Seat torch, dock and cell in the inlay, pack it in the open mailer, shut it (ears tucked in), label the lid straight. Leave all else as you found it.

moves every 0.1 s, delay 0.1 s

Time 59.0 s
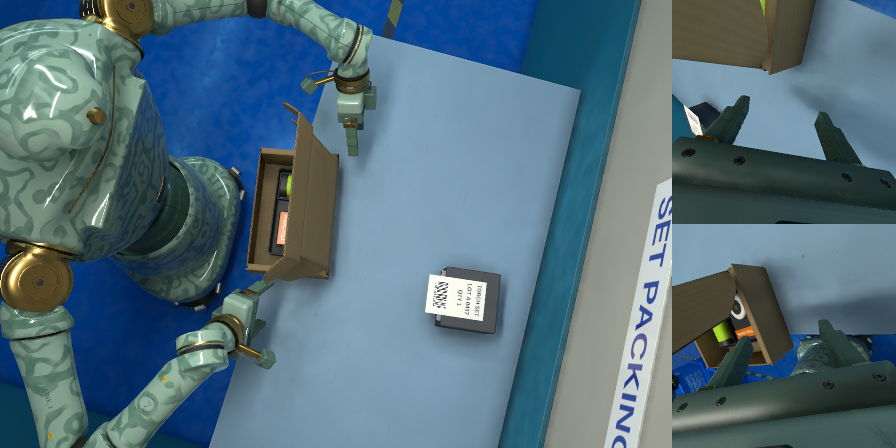C579 R458786263532584544473553420079e383752195 L503791351506581442507557582079e450776428

R488510492517522519500 L467503518491474523500
R487511495519524521500 L462504516490473526500e464499534
R488511497520525521500 L462504515489472526500e460497534
R489511499519525521500 L463505514489472526500e458493533
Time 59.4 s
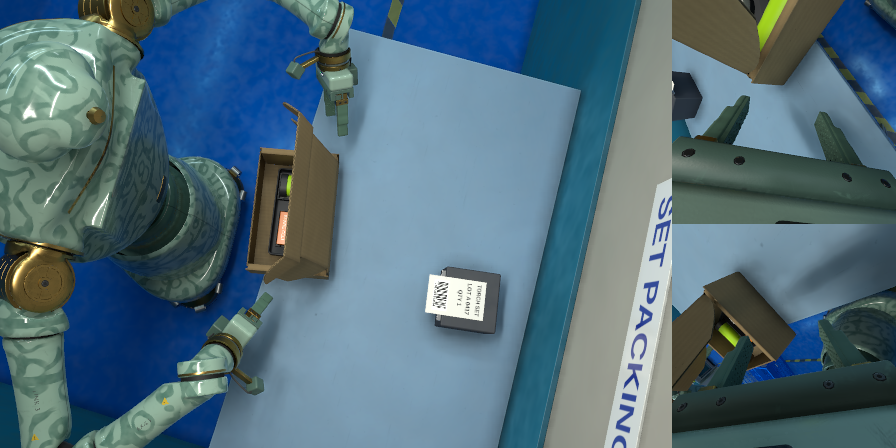C579 R453791260526579556435557449079e375751194 L489792359503574433458561567079e435775443

R491511500519525521500 L464505511490473526500e458489530
R494510503519524521500 L466506506490473526500e460489524
R496510505518523520500 L467508501489472526500
R498509508518523519500 L469510496489472526500
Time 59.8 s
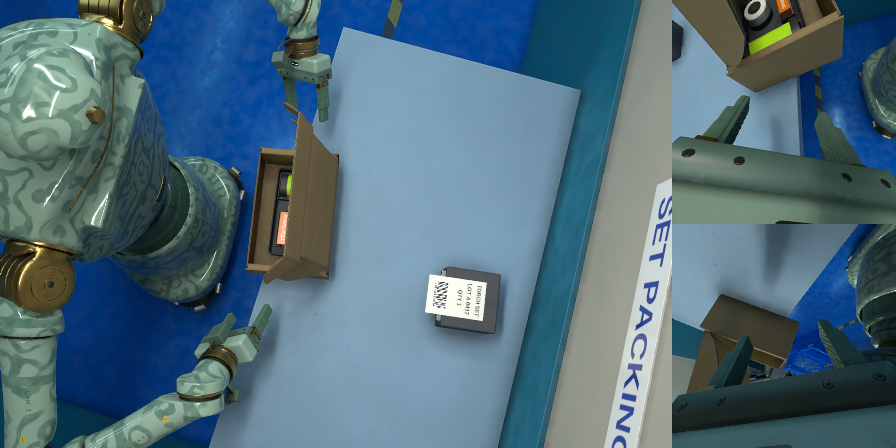C579 R450795261525569568409540493079e370750193 L475795363506565425416544531079e418771454

R500508510518523519500 L471510493489472527500
R502509510518523520500 L471510491489472527500e465505504
R502508510517521518500 L474510492491474524500e465509501
R501505506510513511500 L484506496494484514500
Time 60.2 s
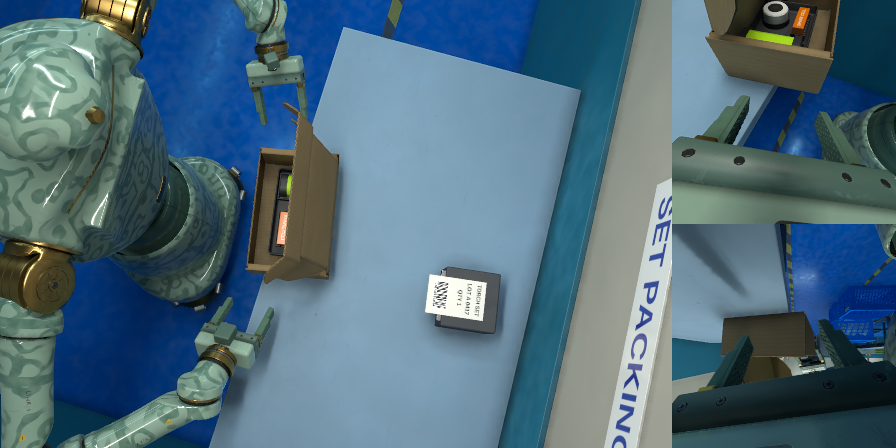C579 R451799265531558575406509532079e368753194 L462799360515557419401509488079e403772457

R500501502504505504500
hold
hold
hold
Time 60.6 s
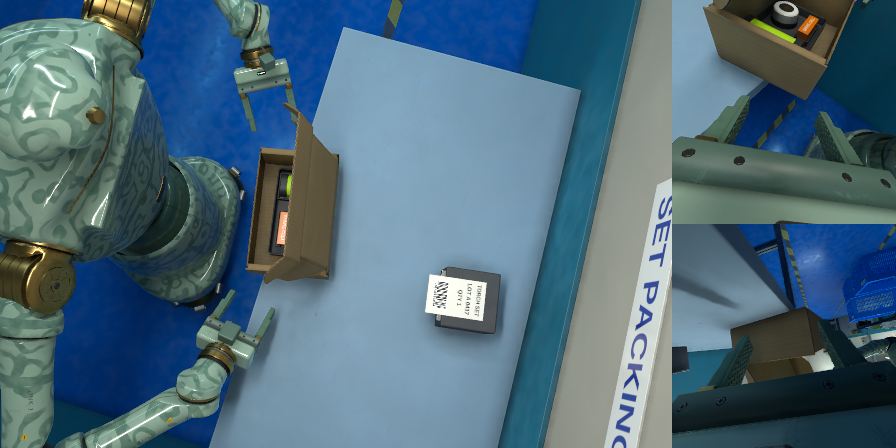C579 R451800266534555577408501540079e368753194 L460800359518556419402501478079e401773457

hold
L500500500
L500501499
hold
hold
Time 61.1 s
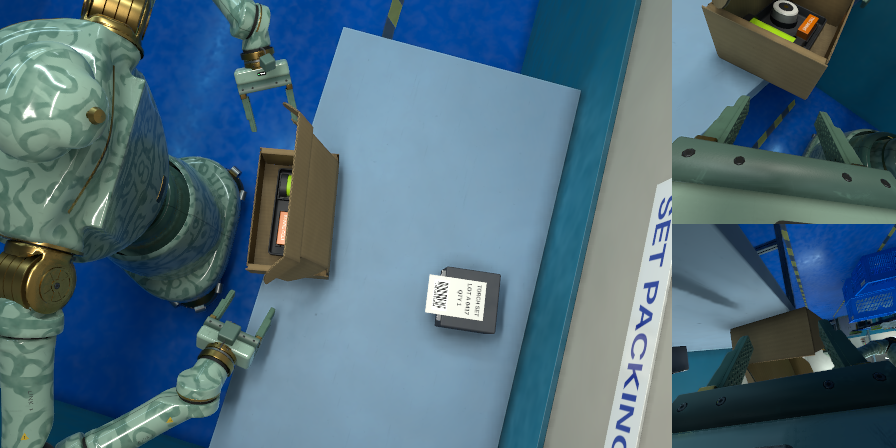C579 R451800266534555576408501540079e368753194 L460800359518556419402501479079e401773456

R500500502 L500499499
R501499510 L499499491
R502499520e510508502 L498499482500500501500
R503499524499499500500 L497499477
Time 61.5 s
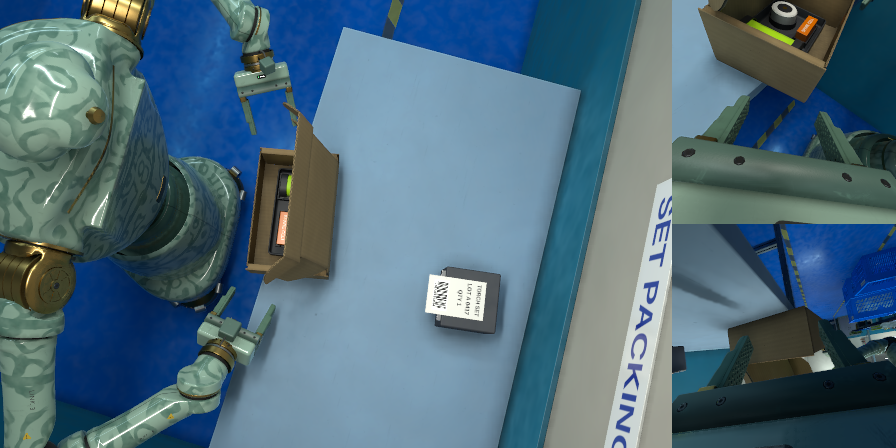C579 R451800270534555577408501540079e370755194 L459800355518556419402500478079e404775455

R503499525 L497499476
R503499525 L497499476
R503499523500500501500 L498499478
R506499515 L502499484
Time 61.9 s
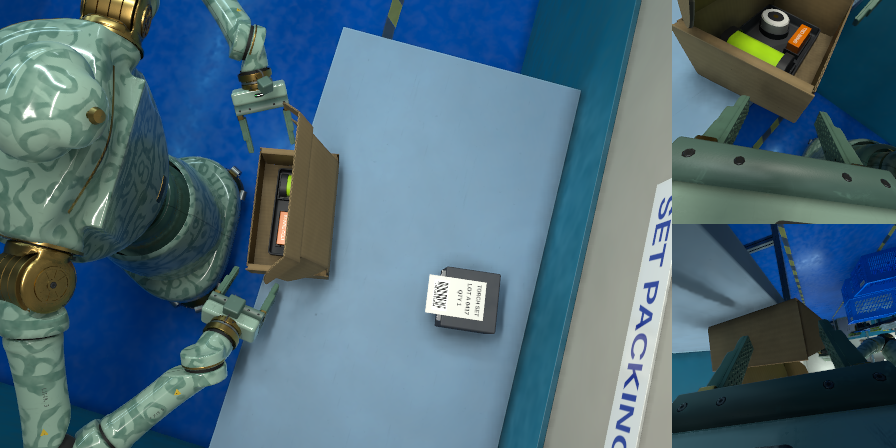C579 R453800280533556576408501539079e376761196 L458800345518556419402500478079e409783449

R510499508 L507499491501500500500
R512500502 L512499496
R514500498 L515500497
R515499496500501500500 L517499496499501500500
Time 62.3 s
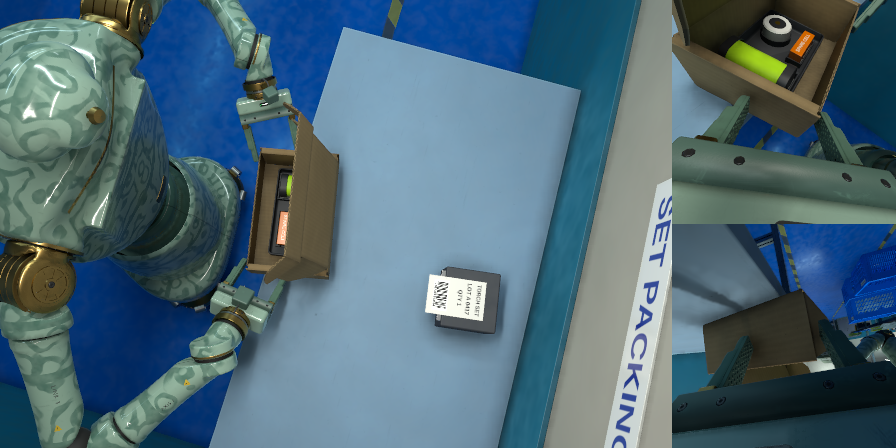C579 R458800282532556576408500539079e381765198 L463800342518557420402500478079e415786445

R516499494500502500500 L520499494499502500500e516506489
R517499493500503500500 L521500493500502500500e518506487
R517500493 L521500493500502500500e518505487
R517499494500502499500 L521499494500502500500e518504488
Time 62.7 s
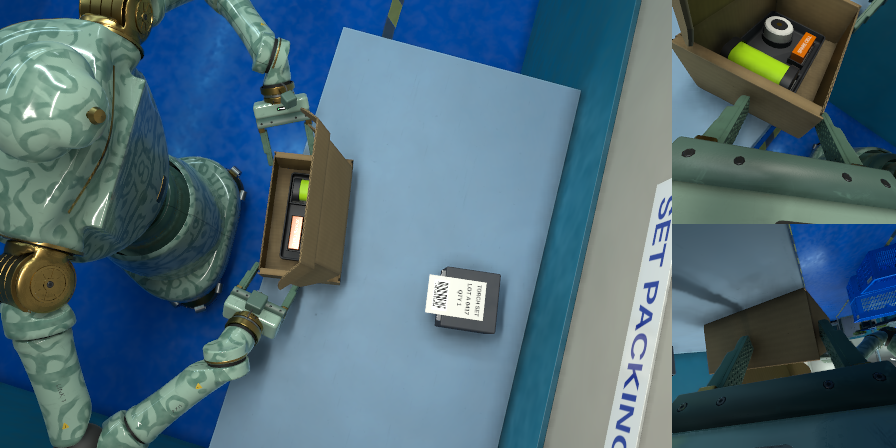C579 R465800279534556575409500541079e384766199 L472800339515556419402500482079e422788440

R517499494500502499500 L521499494500502500500e517503488
R516500493500503500500 L521499493500502500500
R516500493 L520499493500502500500
R516499494500502500500 L520500494
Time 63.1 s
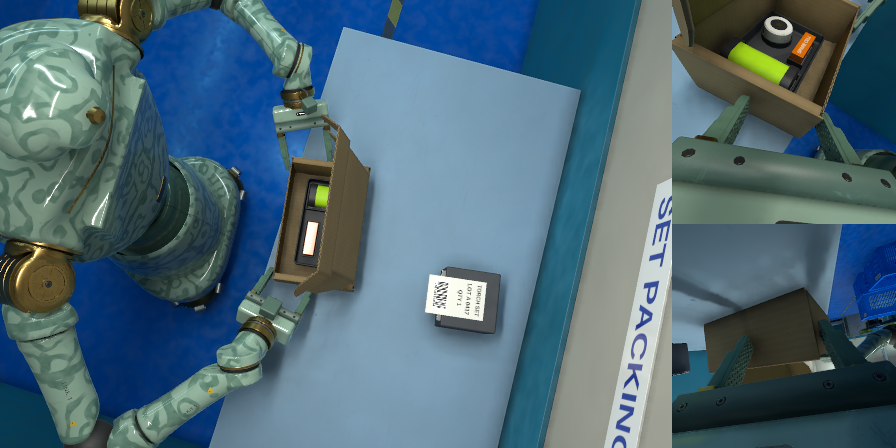C579 R472800276537556574410500544079e388767201 L481800336512556418401499485079e430789435

R517499494500502500500 L521500494500501499500
R517499494499503500500 L521499493500502499500
R517500494 L521499493500502500500
R516500494500502500500 L521499493500502500500
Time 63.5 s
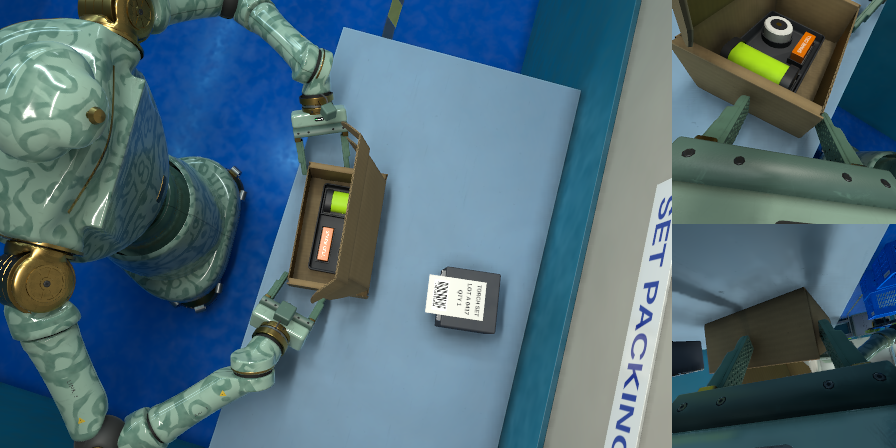C579 R480800274539556573412500547079e392768203 L490800333510556418401500488079e437789429

R516499494500502500500 L520499494500502500500
R514499494500502499500 L517499495
R511499494500502499500 L514499497500501500500
R505499491 L511499503
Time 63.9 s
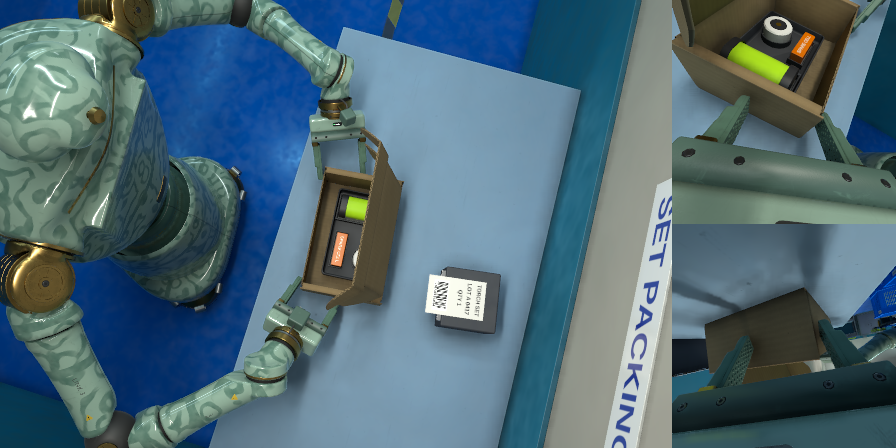C579 R486800271541556572413500549079e396769204 L497800331508556418400499490079e442788424

R500499485500501500500 L508500512
R494500476 L505500524
R490500469 L503499532e491496517
R490497467500499499500 L503497534499501499500
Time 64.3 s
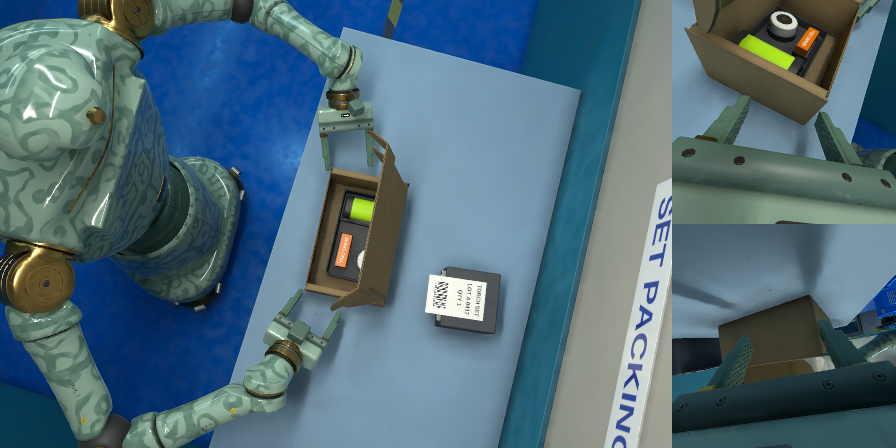C579 R484800262542556572413500550079e391767201 L500800340508556418400500490079e441786428

R493493470502498498493 L506493530498502499493
R504481480505495495500 L512482517494505497500
R515471490507492492494 L519470503490508495493
R524463496509489490500 L524463494487511494500
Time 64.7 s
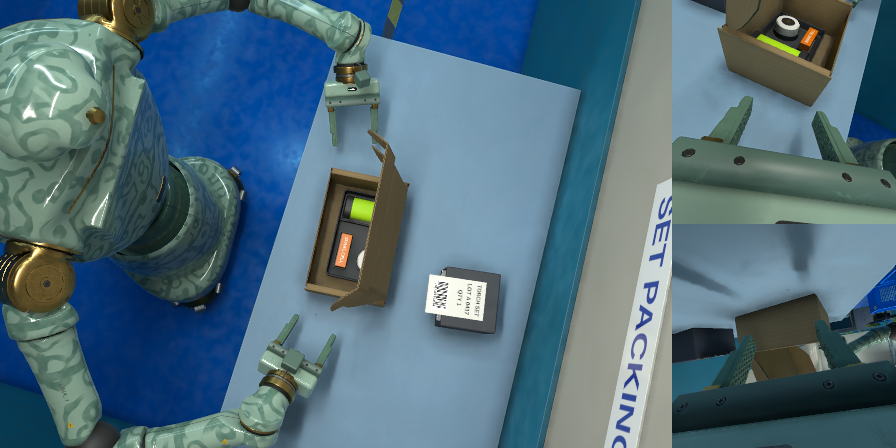C579 R484794253541550576411503545066e389765200 L504795348505551414400502495066e440784432

R528458499510488489494 L525458491486512494494
R528455500511488488500 L525456489486512493500
R527456499511488487494 L525456490485512493493
R527457498511488487500 L525456490485512493500
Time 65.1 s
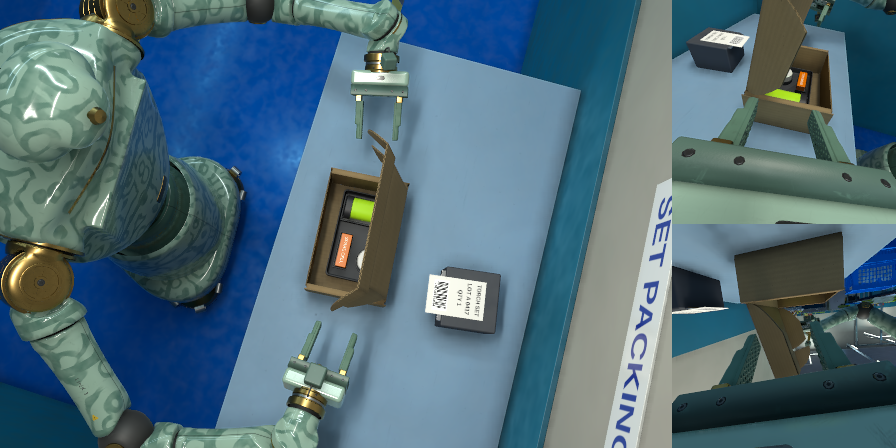C579 R497774252532529590405514528054e407764207 L516775343491529405402514514053e455778418

R526459499510489488500 L524459491486511493500
R516474500506493493500 L515474494491507496500
R505490500502498497500 L504490498
L499498500
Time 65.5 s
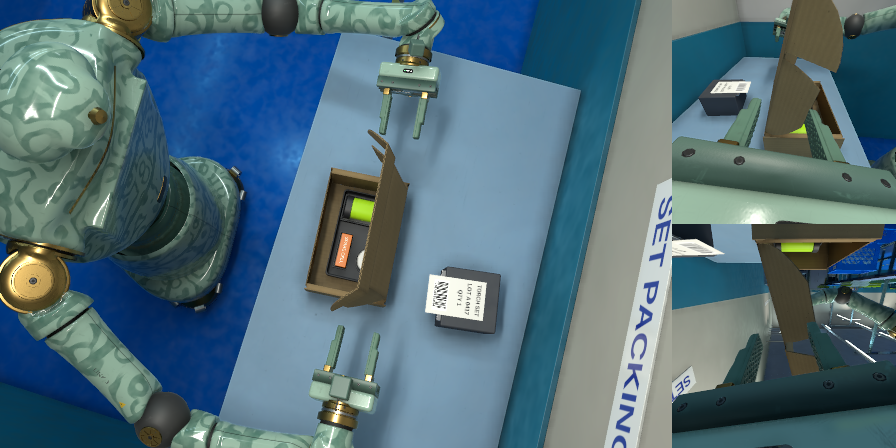C579 R504763251524517596405523520054e420759213 L523764340481517403405522522053e464770409

hold
hold
hold
R500500500
